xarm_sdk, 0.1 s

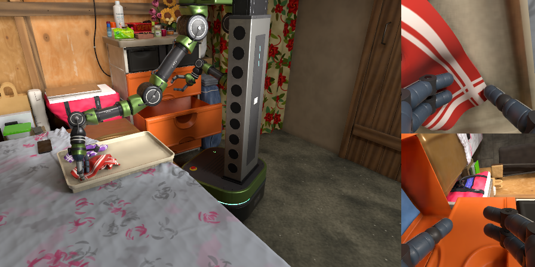R 467 -104 705, 70 64 -31, 23 21 95, 36, tips 0 -27 146, 12 26 146, -12 26 146. L 299 780 520, 2 -2 -100, -70 71 -3, 36, tips 0 28 145, 12 -26 146, -12 -26 146. Base. Camera -716 1376 1192, 50 -76 -41, -84 -54 0
right.set_servo_cartesian([466.8, -104.2, 705.1, 108.2, -0.1, 132.2])
right.set_gripper_position(242)
right.move_thumb(0.0, -27.1, 145.6)
right.move_index(11.5, 26.1, 146.2)
right.move_middle(-11.5, 25.7, 146.4)
left.set_servo_cartesian([298.9, 780.4, 519.8, -178.4, 0.2, -135.4])
left.set_gripper_position(244)
left.move_thumb(0.0, 27.5, 145.1)
left.move_index(11.5, -25.6, 146.3)
left.move_middle(-11.5, -26.0, 146.2)
base.move(0.0, 0.0, 0.0)

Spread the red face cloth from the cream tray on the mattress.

right.set_servo_cartesian([466.8, -104.2, 705.2, 108.2, -0.2, 132.2])
right.set_gripper_position(245)
right.move_thumb(0.0, -27.4, 145.5)
right.move_index(11.5, 26.2, 146.1)
right.move_middle(-11.5, 26.4, 146.4)
left.set_servo_cartesian([298.5, 781.0, 514.6, -178.5, 0.3, -135.4])
left.set_gripper_position(249)
left.move_thumb(0.0, 27.9, 145.2)
left.move_index(11.5, -26.0, 146.4)
left.move_middle(-11.5, -26.4, 146.3)
base.move(0.0, -0.2, 0.0)
